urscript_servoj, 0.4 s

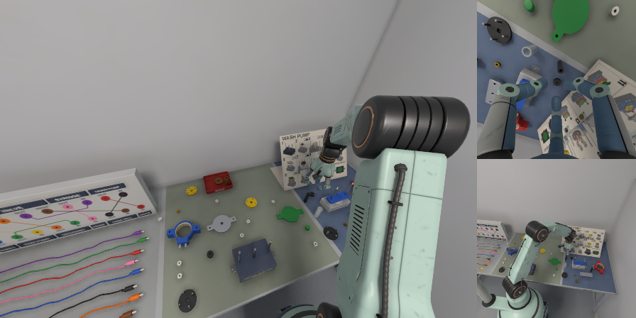R joints 37 28 95 5 52 -39, 407 -314 137, -1 0 -100, 100 -2 -1, 28, tips 0 -24 146, 19 10 145, -18 10 145. Torso joints 289. Base. Camera 52 183 700, 73 -24 -64, -32 -95 0
servoj([0.6483, 0.4939, 1.6546, 0.0854, 0.9064, -0.6807])
rq_move(204)
set_thumb([0.000, -0.024, 0.146])
set_index([0.019, 0.010, 0.145])
set_middle([-0.018, 0.010, 0.145])
set_torso([0.289])
set_base([0.000, 0.000, 0.0000])

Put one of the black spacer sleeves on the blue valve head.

servoj([0.6205, 0.5569, 1.7035, 0.0996, 0.7905, -0.6707])
rq_move(195)
set_thumb([0.000, -0.024, 0.147])
set_index([0.022, 0.012, 0.146])
set_middle([-0.021, 0.012, 0.146])
